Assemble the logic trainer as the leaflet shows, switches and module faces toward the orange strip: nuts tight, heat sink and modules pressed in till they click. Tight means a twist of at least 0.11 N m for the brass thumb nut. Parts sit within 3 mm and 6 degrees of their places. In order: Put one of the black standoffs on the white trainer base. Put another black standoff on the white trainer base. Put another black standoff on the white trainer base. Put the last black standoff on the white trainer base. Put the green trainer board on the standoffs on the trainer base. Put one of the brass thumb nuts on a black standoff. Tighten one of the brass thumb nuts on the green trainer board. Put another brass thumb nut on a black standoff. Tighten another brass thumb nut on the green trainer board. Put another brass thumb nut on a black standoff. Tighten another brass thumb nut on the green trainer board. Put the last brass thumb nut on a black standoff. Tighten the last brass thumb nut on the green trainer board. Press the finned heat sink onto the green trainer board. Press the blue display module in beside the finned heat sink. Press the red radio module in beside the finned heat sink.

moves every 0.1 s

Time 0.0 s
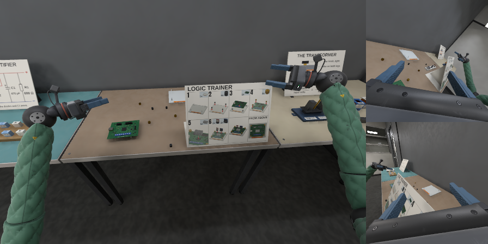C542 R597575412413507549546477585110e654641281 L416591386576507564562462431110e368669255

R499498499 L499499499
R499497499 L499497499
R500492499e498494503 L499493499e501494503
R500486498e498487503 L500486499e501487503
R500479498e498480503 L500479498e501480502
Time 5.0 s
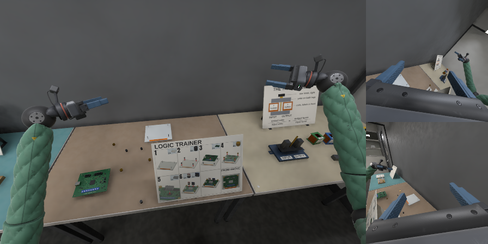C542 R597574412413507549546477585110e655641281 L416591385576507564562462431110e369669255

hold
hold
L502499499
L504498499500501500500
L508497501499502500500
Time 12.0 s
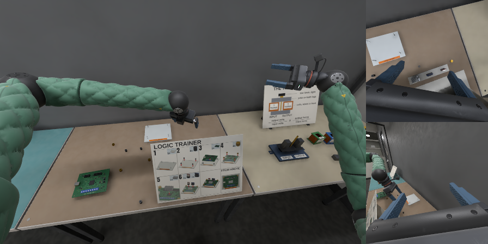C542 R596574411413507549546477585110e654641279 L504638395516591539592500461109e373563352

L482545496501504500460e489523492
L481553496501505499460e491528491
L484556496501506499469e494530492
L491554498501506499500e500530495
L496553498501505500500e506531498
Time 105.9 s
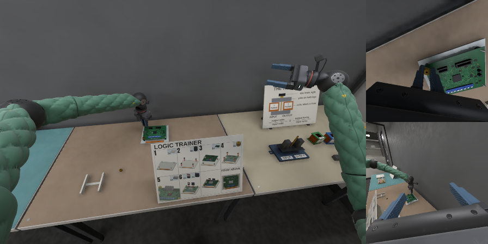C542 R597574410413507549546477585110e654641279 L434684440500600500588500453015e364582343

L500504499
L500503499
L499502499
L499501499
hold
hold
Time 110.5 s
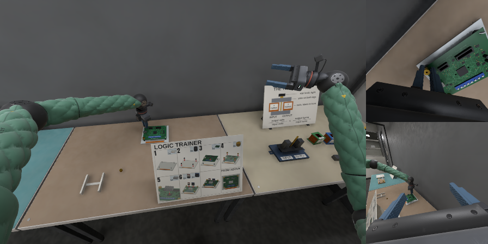C542 R597574411413507549546477585110e654641279 L434686440500600500565500424015e365583343

L500499498501549500500e509500507
L500499498500551500500
L499499498500551500500
L499499498500550500500
L499499497500550500500
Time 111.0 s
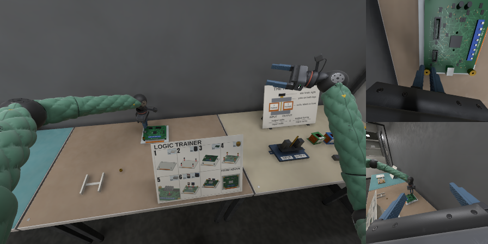C542 R597574411413507549546477585110e654641279 L434686439500600500480500402015e365581344

L499499497500550500500
L499499498500550500500
L498499498500550500500e508501505
L498499498500551500500
L498499498500551500500
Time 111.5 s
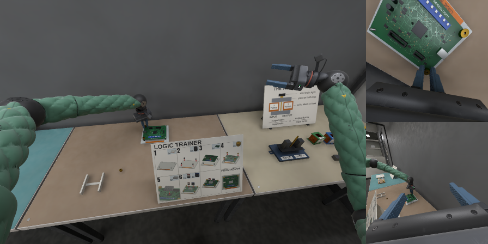C542 R597574411413507549546477585110e654641279 L434686439500600500411500455015e364580344

L498499498500549500500
L498499498500539500500
L498499499500529500510
L498499499500514500507
L499499499500501500500
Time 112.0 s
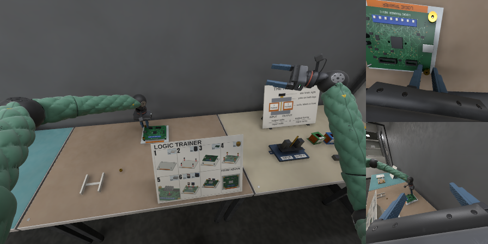C542 R597574410413507549546477585110e654641279 L433686439500600500400500505022e364580344

L499499499500482500500e509503505
L500498499500466500500
L500498499500456500500
L501499499500451500500
L501499500500450500500
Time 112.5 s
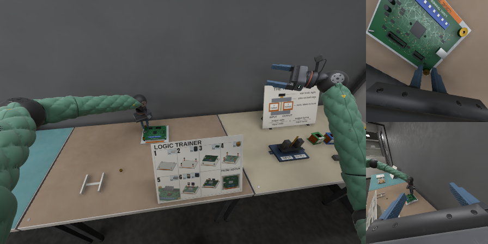C542 R597574411413507549546477585110e654641279 L434686439500600500419500442022e365580344

L500498500500450500500e509505505
L500499499500449500500
L500499500501450500500
L500499500501449500500
L499498500500450499500
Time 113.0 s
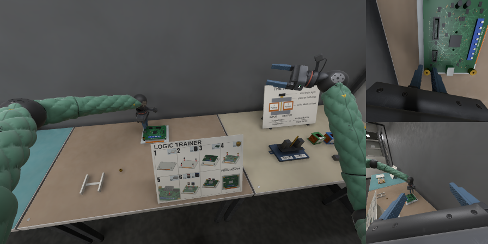C542 R597574410413507549546477585110e654641279 L434686439500600500495500400022e365581344

L499499500500449499500e509504505
L499499500500449500500
L499498500500449500500
L498499499500452500500
L498498500500460500500
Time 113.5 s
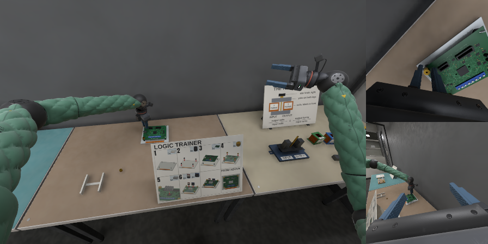C542 R597574411413507549546477585110e654641279 L434686440500600500574500433022e365582343

L499498500500472500478
L499499499500487500500
L499499499
hold
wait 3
L500499499500517500500
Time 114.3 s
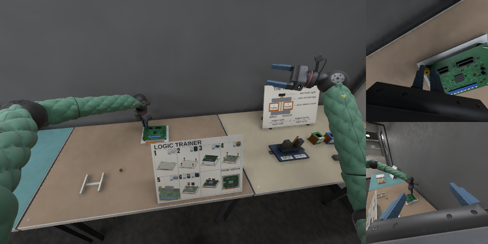C542 R597574411413507549546477585110e654641279 L434686440500600500584500446015e365583343

L500499498500535500500
L500499498501546500500
L500499498501549500500
L499499498500550500500e509501506
L499499498500551500500
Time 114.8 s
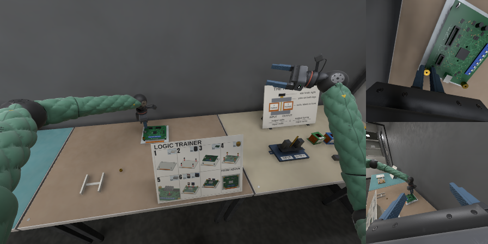C542 R597574411413507549546477585110e654641279 L434686440500600500517500401015e365582344

L499499498500551500500
L499499497500551500500
L499499497500552500500
L498499498500552500500
L498499498500550500500e508501505
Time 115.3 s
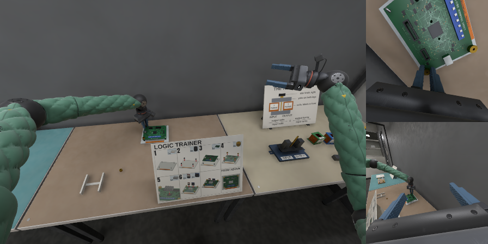C542 R597574411413507549546477585110e654641279 L434686439500600500432500427015e365581343

L498499498500550500500
L498499498500550500500
L498499499500549500500
L498499499500539500500
L498499499500528500510
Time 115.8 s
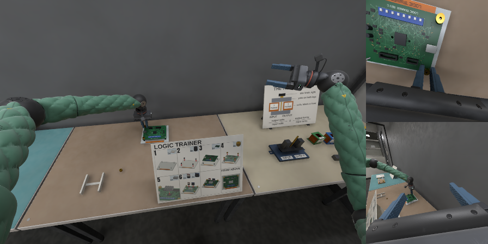C542 R597574411413507549546477585110e654641279 L433686439500600500400500497015e364580344

L499499499500514500507
L499499499500501500500
L500498499500482500500e509502505
L500498499500466500500
L500498499500455500500
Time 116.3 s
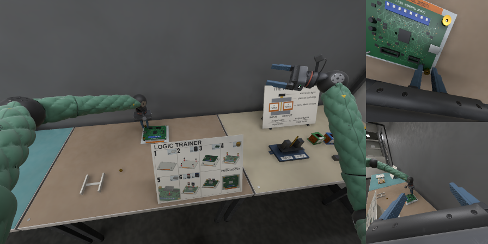C542 R597574410413507549546477585110e654641279 L434686439500600500403500474022e365580344

L500499499500450500500
L500498500501449500500
L500499500500450500500
L500499499500449500500e509505505
L500499499500450500500
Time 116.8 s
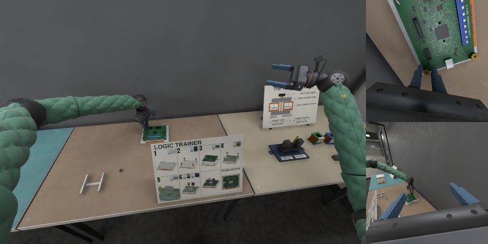C542 R597574411413507549546477585110e654641279 L434686439500600500461500408022e365581344

L500498500500449500500
L499499500500450500500
L499499500500450500500
L499499500501449500500e508505504
L499498500501450500500
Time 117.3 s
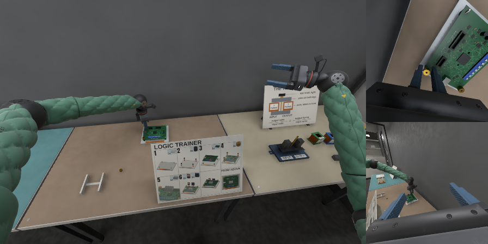C542 R597574410413507549546477585110e654641279 L434686439500600500547500412022e365582343

L499498500500451500500
L499499500500460500500
L499499500500472500478
hold
L499498499500499500500
